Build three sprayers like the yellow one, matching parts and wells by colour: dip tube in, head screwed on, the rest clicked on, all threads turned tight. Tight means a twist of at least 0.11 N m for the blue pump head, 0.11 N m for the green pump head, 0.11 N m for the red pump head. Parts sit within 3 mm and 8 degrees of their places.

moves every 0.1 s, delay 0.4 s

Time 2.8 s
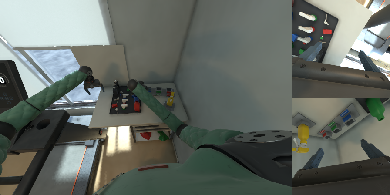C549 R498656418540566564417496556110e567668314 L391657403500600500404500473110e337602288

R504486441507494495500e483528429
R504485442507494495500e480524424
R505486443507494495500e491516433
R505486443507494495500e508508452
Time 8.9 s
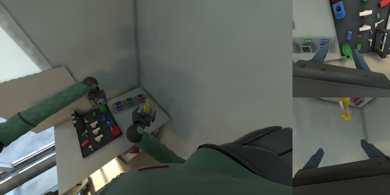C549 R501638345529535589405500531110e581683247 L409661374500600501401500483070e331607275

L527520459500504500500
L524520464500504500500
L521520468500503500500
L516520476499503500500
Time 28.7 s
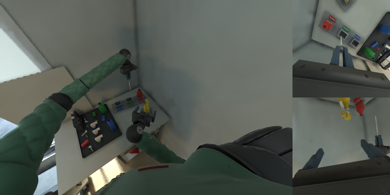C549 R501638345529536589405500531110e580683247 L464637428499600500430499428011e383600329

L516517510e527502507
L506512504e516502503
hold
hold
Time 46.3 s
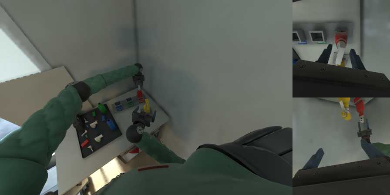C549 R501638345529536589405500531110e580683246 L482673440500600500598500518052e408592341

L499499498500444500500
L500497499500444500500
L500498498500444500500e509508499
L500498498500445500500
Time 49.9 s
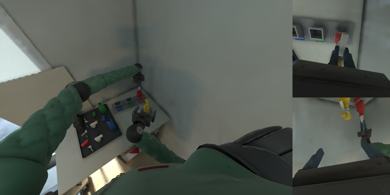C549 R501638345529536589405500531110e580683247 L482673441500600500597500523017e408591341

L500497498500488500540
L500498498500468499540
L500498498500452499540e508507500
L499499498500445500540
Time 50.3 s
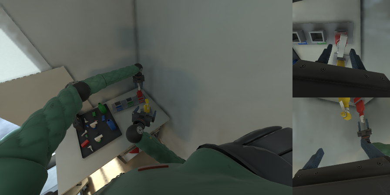C549 R501638345529536589405500531110e580683246 L482673441499600500598501518052e408591341

L499497499500445500528
L499499498500444500500e509508500
L499499498500444500500
L500498498500445500500
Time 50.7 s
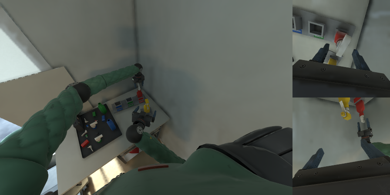C549 R501638345529536589405500531110e580683246 L482673440500600500584500554080e408593341

L500498498500445500500
L499498499500444500500e509507499
L499498499500445500500
L499498499500444500500
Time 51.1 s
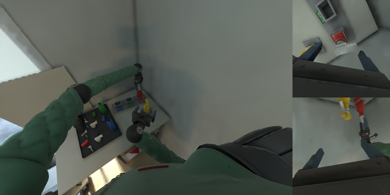C549 R501638345529536589405500531110e580683246 L482673441500600500521500598108e408595340

L500499498500445500460
L499499498500445501460e510507499
L499498498500445500460
L499498499501445500460
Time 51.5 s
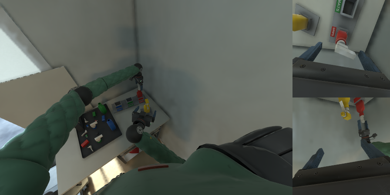C549 R501638345529536589405500531110e580683246 L482673441500600500446500584108e409599339

L499499498500456500460
L499498498500477500460
L499498498500505500460e506496503
L499499498501532500468e504492506
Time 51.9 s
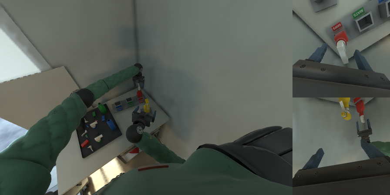C549 R501638345529536589405500531110e580683246 L482673441500600500402500522069e410602337

L499498499500550500500
L499498499500555500500
L499498499500556500500e505490505
L499498498500555500495
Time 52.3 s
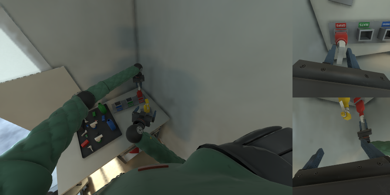C549 R501638345529536589405500531110e580683246 L482673440500600500401500487024e410605337

L499498498500556500500
L500498498500556500500e506491505
L500498499500557501500
L499498499500555501500
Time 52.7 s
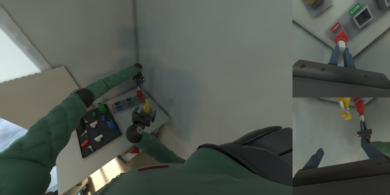C549 R501638345529536589405500531110e580683246 L482673441500600500417500556015e409601338

L499498498500554500500e506493504
L499498498500556500500
L499498498500556500500
L500498498500556500500e508494504
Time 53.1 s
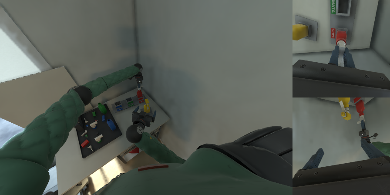C549 R501638345529536589405500531110e580683246 L482673441500600500483500598015e408597339

L499498499500555500500
L499498499500555501500
L499498499501543500500
L499498498501523500500
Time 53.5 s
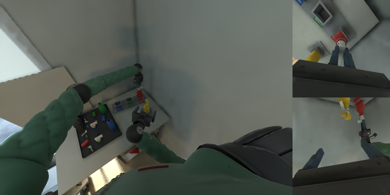C549 R501638345529536589405500531110e580683246 L482673440500600500557500582015e408594340

hold
hold
hold
hold
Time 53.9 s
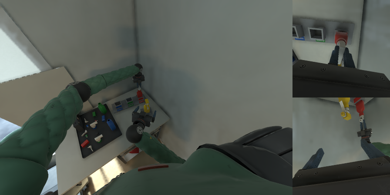C549 R501638345529536589405500531110e580683246 L482674440500600500597500524015e408592341

L500498499500500500537
hold
hold
hold
hold
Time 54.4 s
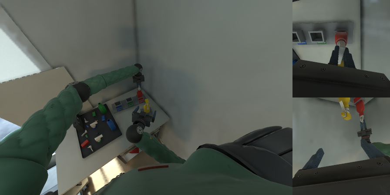C549 R501638345529536589405500531110e580683246 L482674440500600500598500518015e408592341

hold
L499498498500496500540
L499498498500478500540e508501502
L499498498500458500535
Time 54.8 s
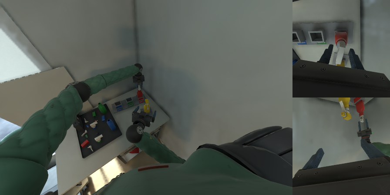C549 R501638345529536589405500531110e580683246 L482674440500600500598500518052e408592341

L499498499501448500500
L499499498500445500500e509508500
L500498498500444500500
L500498499500445500500
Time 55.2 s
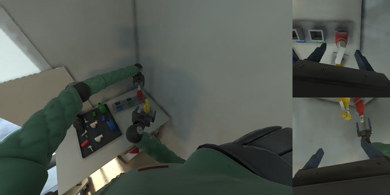C549 R501638345529536589405500531110e580683246 L482674440500600500596500529092e408592341

L500499498500445500500
L499498498500444500500e509508500
L499498498500444500500
L499498499500443500500
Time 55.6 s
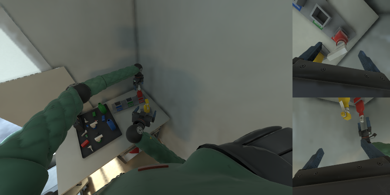C549 R501638345529536589405500531110e580683246 L482673441500600500549500587108e408594340

L499499498500445500500e510508500
L500498498500445500460
L499498499500444500460
L500499498500444500460
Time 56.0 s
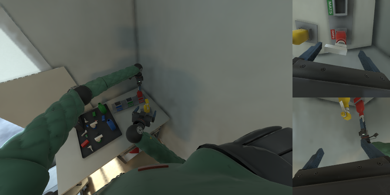C549 R501638345529536589405500531110e580683246 L482673441500600500473500596108e408597339

L499498498500444500460e510508499
L499498498501448500460
L498498499501467500460
L499499498500490500460
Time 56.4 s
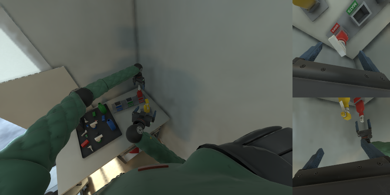C549 R501638345529536589405500531110e580683246 L482673441500600500413500549096e409601338

L499498499500520500472
L500498499500542500500e505490506
L499498499500553500500
L499498499500555500500
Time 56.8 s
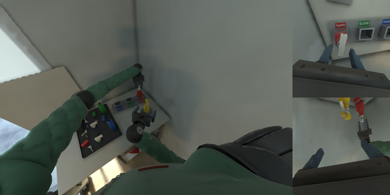C549 R501638345529536589405500531110e580683246 L482674440500600500401500484038e410605336

L499498498500555500495
L499498498500555500500e505490505
L499498498500555500500
L499498499500555501500
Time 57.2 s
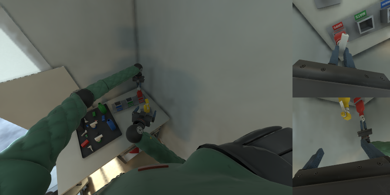C549 R501638345529536589405500531110e580683247 L482673441500600500405500531015e410602338

L500499498500556501500e508491505
L500498498500556500500
L499498498500556500500
L499498499500556500500
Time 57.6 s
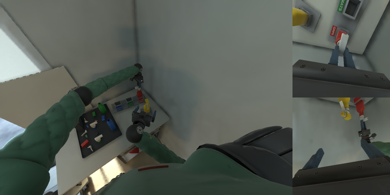C549 R501638345529536589405500531110e580683247 L482673441500600500454500589015e408598339

L499498499500556500500e507493503
L499498498501556500500
L499498498501556501500
L499498499501552501537e508495504
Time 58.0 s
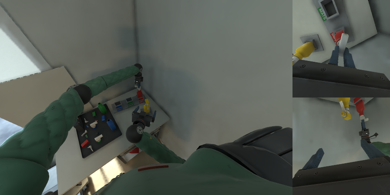C549 R501638345529536589405500531110e580683246 L482674440500600500530500596015e408595340

L499498499500534500500
L499498499
hold
L500498498501500501500
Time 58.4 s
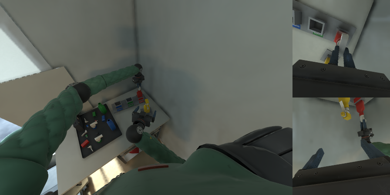C549 R501638345529536589405500531110e580683246 L482674440500600500589500546015e408593341

hold
L499498498500496500540
L499499499500478500540
L499499499500458500535
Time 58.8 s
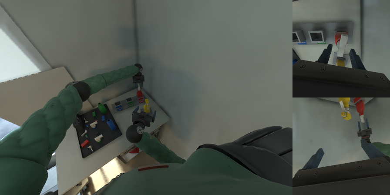C549 R501638345529536589405500531110e580683246 L482674441500600500598500518052e408591341

L500498498501447500500e508507500
L499498498501445500500
L499497499500444500500
L499498498500445500500e509507500
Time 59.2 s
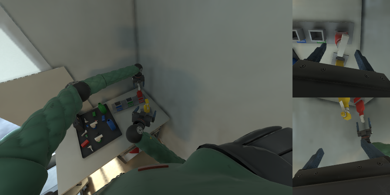C549 R501638345529536589405500531110e580683246 L482674441500600500596500528092e408592341

L500499498500445500500
L500498498501444500500
L500499498500445500500
L499498499500445500500e509507498
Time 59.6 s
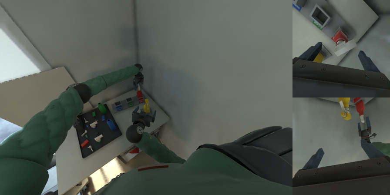C549 R501638345529536589405500531110e580683246 L482674441500600500549500587108e408595340

L499498499500445500500
L499498498501444500460
L499499498501444500460e509510498
L499498498500445500460
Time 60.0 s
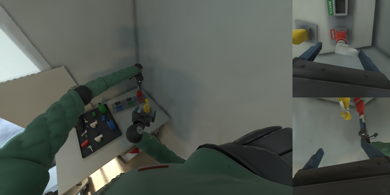C549 R501638345529536589405500531110e580683246 L482674440500600500473500596108e409598339

L499498499500445500460
L500499498500449500460e510508499
L499498499501466500469
L499498499501489500500
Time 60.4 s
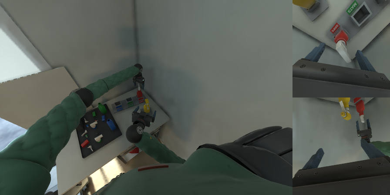C549 R501638345529536589405500531110e580683246 L482674440500600500413500549081e409601338

L499498498500520500500
L499498498500543500500
L499498499500554500500e504490505
L499498499500556500500
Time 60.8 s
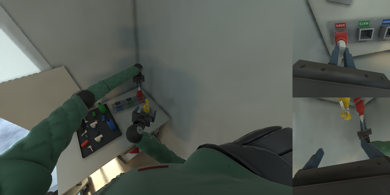C549 R501638345529536589405500531110e580683246 L482674441500600500401500484015e410604337

L499498499500556500500
L499499498500557500500e506490505
L499498498500557500500
L499498498500557501500
